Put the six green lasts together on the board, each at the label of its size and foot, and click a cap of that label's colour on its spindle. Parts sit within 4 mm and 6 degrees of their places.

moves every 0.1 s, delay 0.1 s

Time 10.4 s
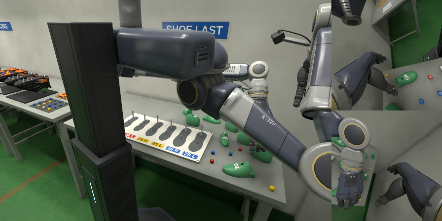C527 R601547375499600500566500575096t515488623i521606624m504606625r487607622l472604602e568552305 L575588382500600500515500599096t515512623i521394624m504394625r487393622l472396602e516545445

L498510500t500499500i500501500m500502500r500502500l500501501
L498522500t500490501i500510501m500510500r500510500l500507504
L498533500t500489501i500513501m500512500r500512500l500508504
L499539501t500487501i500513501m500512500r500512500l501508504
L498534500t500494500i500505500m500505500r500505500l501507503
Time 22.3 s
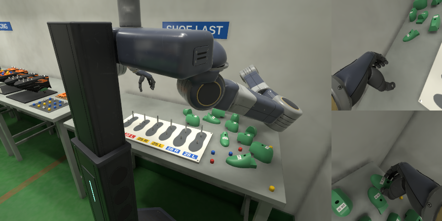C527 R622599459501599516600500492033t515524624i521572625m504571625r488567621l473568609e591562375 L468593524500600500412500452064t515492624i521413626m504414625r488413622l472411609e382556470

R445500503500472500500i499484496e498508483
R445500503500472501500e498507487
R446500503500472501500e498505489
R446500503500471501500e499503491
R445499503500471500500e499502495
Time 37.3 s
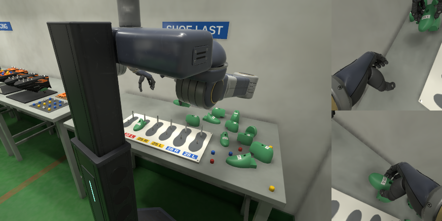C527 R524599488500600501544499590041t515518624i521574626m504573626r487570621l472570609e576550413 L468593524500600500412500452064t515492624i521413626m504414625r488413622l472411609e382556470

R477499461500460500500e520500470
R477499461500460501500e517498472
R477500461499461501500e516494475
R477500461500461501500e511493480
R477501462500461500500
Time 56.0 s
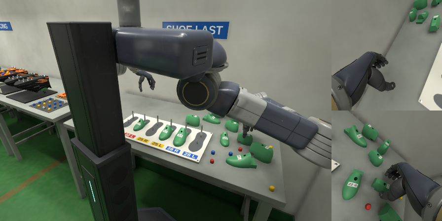C527 R597618434500600499545501589053t515513624i521581626m504581625r488581622l473583609e587557332 L468593524500600500412500452064t515492624i521413626m504414625r488413622l472411609e382556470

R499517499500500500500t500512500i500488500m500488500r500488500l500487500
R499513499i500488500m500488500r500488500l500487500
R499508500t500511500i500488500m500488500r500488500l500489500
R500504499t500498500i500497500m500499500r500495500l500495500
Rt501515496i499492498m500496498r500496500
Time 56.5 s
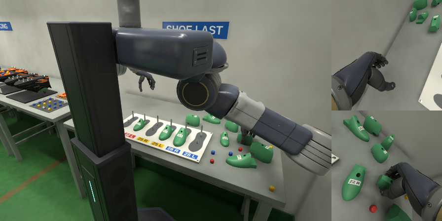C527 R597627434500600500546500589034t515521625i521570626m504571626r488570622l472570609e585562333 L468593524500600500412500452064t515492624i521413626m504414625r488413622l472411609e382556470

Rt503532489i499485495m500493497r500496499
Rt505544481i499479492m500489495r500495498
Rt504542482m500489496r501494498
Ri500476492m500487496l500498500
Rr501495499
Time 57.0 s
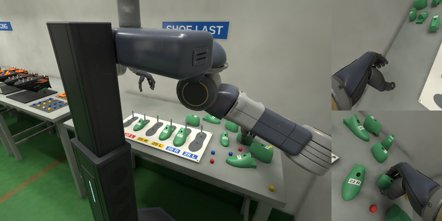C527 R597627434500600500546500589030t516524624i520569625m504570625r487566621l472567609e585562332 L468593524500600500412500452064t515492624i521413626m504414625r488413622l472411609e382556470

R500499499l500498500
R499490499t503540483
R499477500t502537485i499477492
R500462500t502535487i499478493m501488496
R497453500500499500500t501533488i499479494m501489496e509472499
R484453504500494500500t501532489i500480494r500496499e510469502
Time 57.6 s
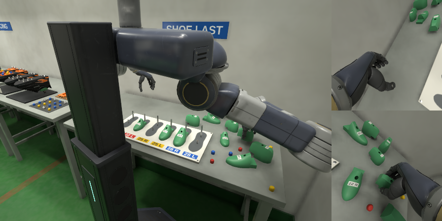C527 R598618434500600500546500589030t516524624i520569626m504569626r488566622l472565609e586558332 L468593524500600500412500452064t515492624i521413626m504414625r488413622l472411609e382556470

R470460510500488500500t500531489i500481494
R457473515500483500500t500530490m500490497
R447485519500480500500i500482495m500491497
R442494520500479500500e511497528
R441498521500479500500e512497534
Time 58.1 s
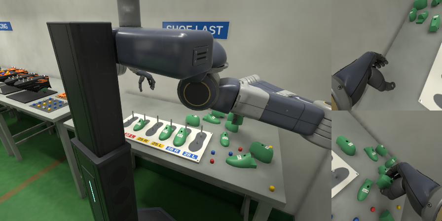C527 R579600440500600500523500597031t516523624i521569626m504569625r488566622l472565609e591547337 L468593524500600500412500452064t515492624i521413626m504414625r488413622l472411609e382556470

R441500521500479500500t501532489i499482494m500490497e511500539
R441500520500478501500t501533488i499481494e508503543
R442499520500478501500t501534488e506503545
R442499520501479500500e502502551
R441499520501479500500e498502554
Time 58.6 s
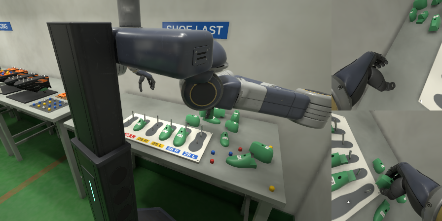C527 R547600451500600499482501598031t515523624i521568626m504569626r488566622l472565609e596547360 L468593524500600500412500452064t515492624i521413626m504414625r488413622l472411609e382556470

R441499520500479501500e494502555
R441499520500479501500e488502557
R442500520501479500500e483500557
R442499520501478500500e477501556
R441499520501478500500e472502554
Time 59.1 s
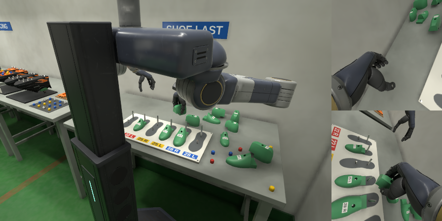C527 R514600462500600500445500584031t515523624i521568626m504569626r488566622l472565609e590547391 L468593524500600500412500452064t515492624i521413626m504414625r488413622l472411609e382556470

R441499519501479501500e467501551
R442500519500479501500e464501547
R443502519500479500500
R446507518501480500500
R458512514501486501500
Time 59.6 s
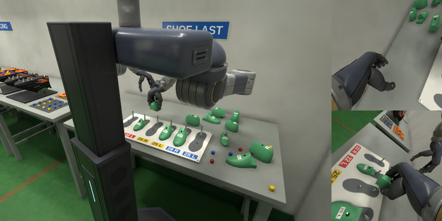C527 R485600471500600499418501558031t515523624i521568626m504569626r488566622l472565609e570548419 L468593524500600500412500452064t515492624i521413626m504414625r488413622l472411609e382556470

R474515508501493501500
R488513503
R496509500e496501502
R500505499500500500500e499498501
Re498501501
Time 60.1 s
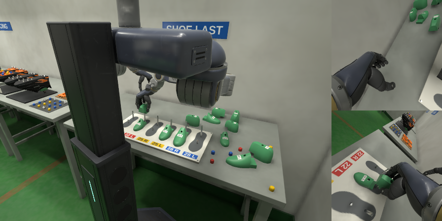C527 R468607477500600500409500542031t515523624i521568626m504569626r488566622l472565609e558553426 L468593524500600500412500452064t515492624i521413626m504414625r488413622l472411609e382556470

R500500499
hold
hold
hold
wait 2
R500500498501499500500t500533488r500495498
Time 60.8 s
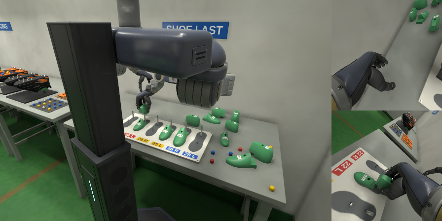C527 R468608477500600500409500542031t515523624i521568626m504569626r488566622l472565609e558553426 L468593524500600500412500452064t515492624i521413626m504414625r488413622l472411609e382556470

R500501498
R500503499500499500500
R500504499
R499504498
R500504499
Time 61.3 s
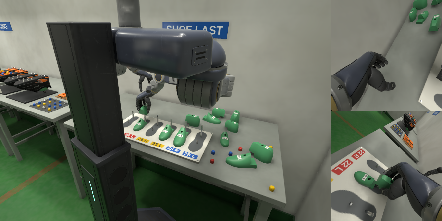C527 R468610477500600500409500541031t515523624i521568626m504569626r487566621l472565609e558554426 L468593524500600500412500452064t515492624i521413626m504414625r488413622l472411609e382556470

R500505499
R500505499
R500505498
R500505498
R500504499
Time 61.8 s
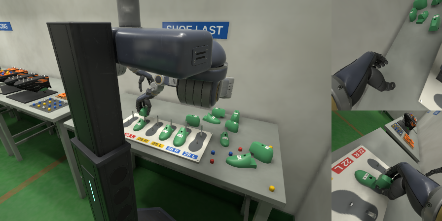C527 R468613477500600500409500541031t515523624i521568626m504569626r487566621l472565609e557556425 L468593524500600500412500452064t515492624i521413626m504414625r488413622l472411609e382556470

R500504499
R500504498
R500505498
R500505499
R500504499
